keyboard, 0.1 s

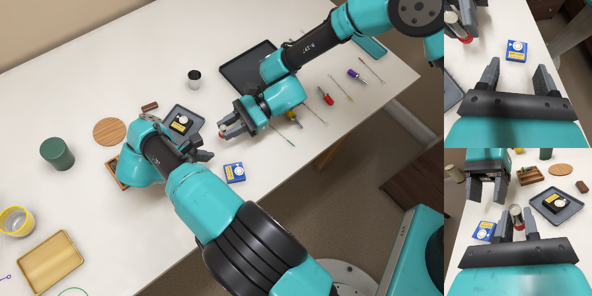R 52 803 450, -85 23 -47, -49 -2 87, 23. L 13 812 340, 83 53 17, 21 -1 -98, 63. Camera 872, 5 90 44, 100 -5 0

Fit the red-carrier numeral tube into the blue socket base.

R> x23
